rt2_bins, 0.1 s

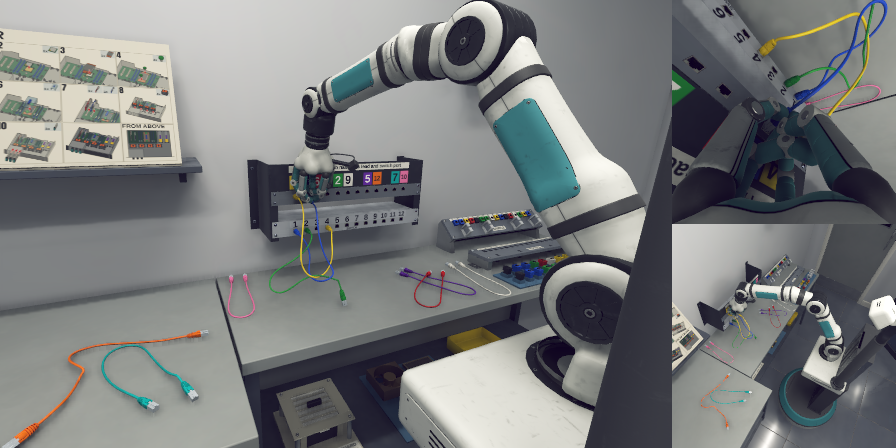R 726 121 1115, 31 -2 -95, 2 100 -1, 4, tips 0 -6 142, -14 5 115, 7 7 139, -6 14 143, 20 7 90. Base. Camera -142 447 1308, 87 -40 -27, -41 -91 2

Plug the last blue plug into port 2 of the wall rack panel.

0 128 128 129 128 125 128 255 128 128 129 128 128 128 129 127 128 128 128 128 128 128 128 128 128 128
